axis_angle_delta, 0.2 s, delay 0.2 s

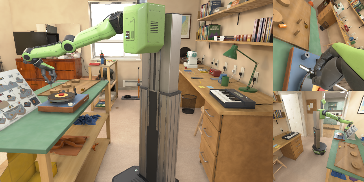R 366 -600 178, -6 23 -97, -97 -25 0, 13, tips 14 30 124, 22 59 125, 4 57 125, -11 43 56. Base. Camera 774 787 475, -64 -72 -27, -75 66 0

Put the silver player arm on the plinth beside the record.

position: 0.1 0.1 0.0; rotation: -0.16 0.96 0.21 0.1; gripper: 0.0; thumb: 0.2 2.8 -1.1; index: -0.2 -1.5 -0.6; middle: 0.1 -1.3 -0.7; ring: 0.0 0.0 0.0
base: 0.0 0.0 -6.5
